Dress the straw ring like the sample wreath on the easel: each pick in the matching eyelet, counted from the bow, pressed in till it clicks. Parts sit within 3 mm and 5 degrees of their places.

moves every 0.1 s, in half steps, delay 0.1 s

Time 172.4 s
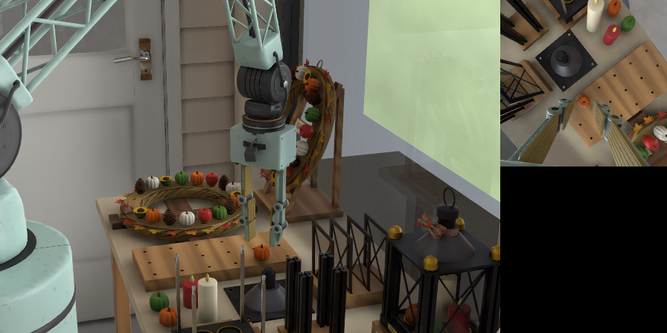C520 R508687660500600499412501548049e480494624

R498542501
R498542501500500500460
R500530500500500500460
R500520500500500500460
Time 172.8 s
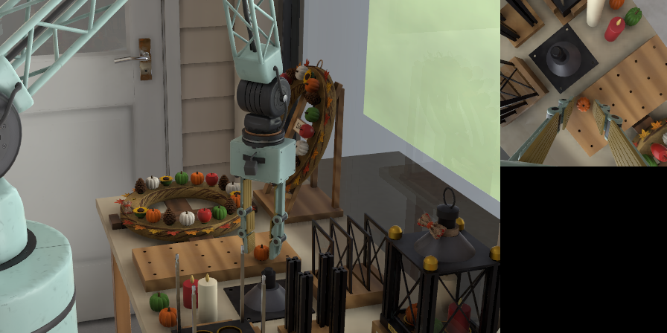C520 R508695660500600499412500548049e483500628

R500508500
R500502500502500499461
hold
hold
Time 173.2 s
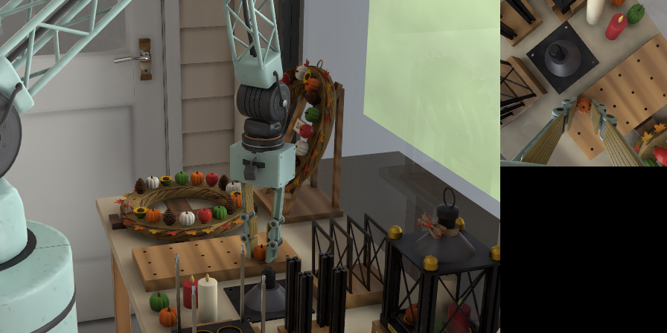C520 R507696660500600499412500548034e483501628

hold
hold
R501482502
R501458502
R496426505500498500500
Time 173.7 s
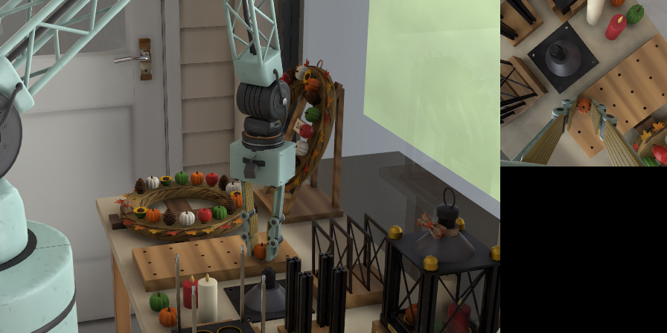C520 R508692660500600500412501548034e482498626

R486412512498496501500
R467418530498494501500
R449442552498494501500
R433472568498492501500
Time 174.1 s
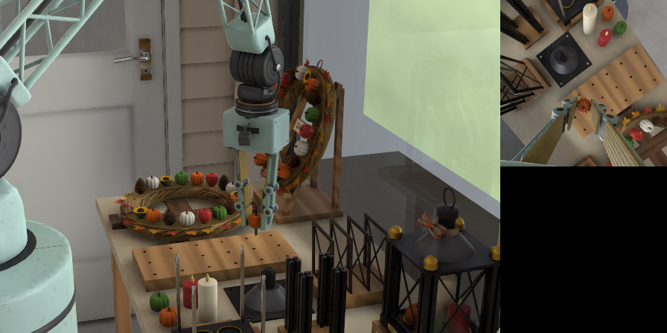C520 R501676666501600500411501545034e472485623

R421492576498492501500
R419502580501492502500
R417502581501492502500
R419502580502490503500
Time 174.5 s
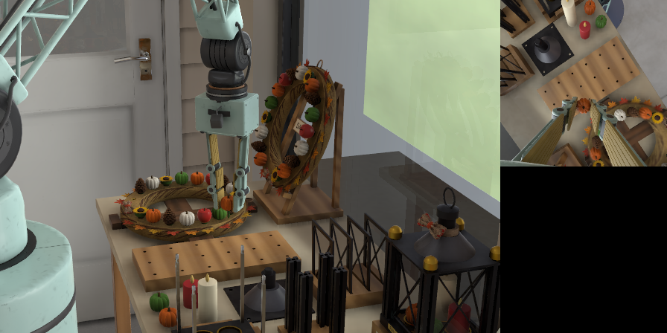C520 R485675683501600498408502539034e458487633

R419502580504490503500
R419500580504492503500
R419500580504492503500
R419502580502492503500
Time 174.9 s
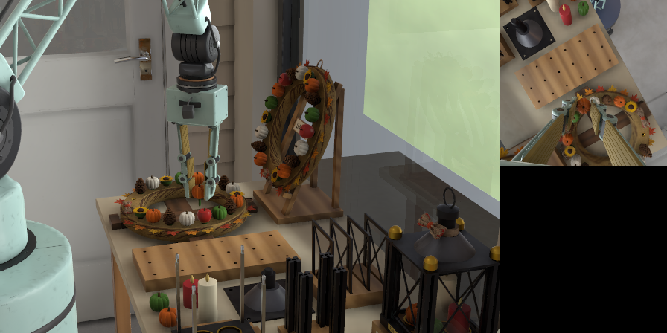C520 R467675700501600498406502533034e445491642

R419502580504492503500
R419500580503492501500
R421502579503492501500
R421504579504492503500
